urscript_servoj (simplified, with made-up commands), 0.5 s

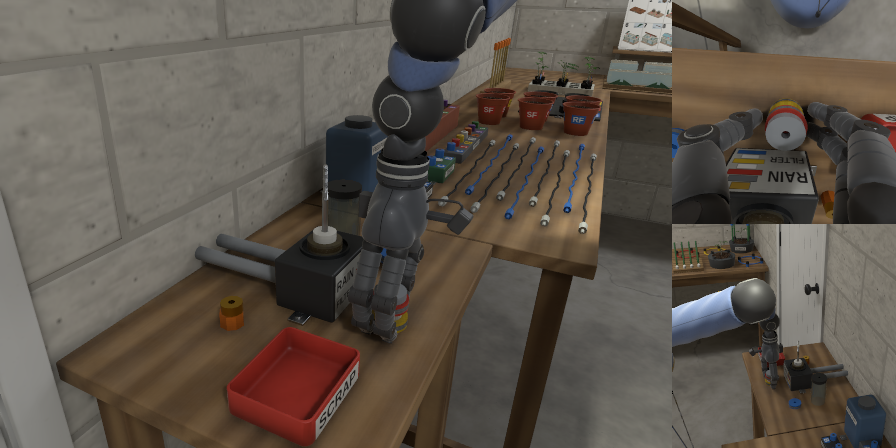R joints 117 16 -114 121 -63 13 88, 590 40 22, 1 0 -100, -27 96 0, 57, tips 0 -40 177, 15 41 178, -15 37 178. Torso joints 516. Camera 272 492 398, 61 -67 -42, -73 -68 2
servoj([2.0468, 0.2708, -1.9932, 2.1163, -1.0954, 0.2346, 1.5329])
rq_move(160)
set_thumb([0.000, -0.040, 0.177])
set_index([0.015, 0.041, 0.178])
set_middle([-0.015, 0.037, 0.178])
set_torso([0.516])

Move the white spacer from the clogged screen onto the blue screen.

servoj([2.1207, 0.2905, -1.9462, 2.1178, -1.1243, 0.3293, 1.5307])
rq_move(163)
set_thumb([0.000, -0.039, 0.177])
set_index([0.015, 0.038, 0.178])
set_middle([-0.015, 0.038, 0.178])
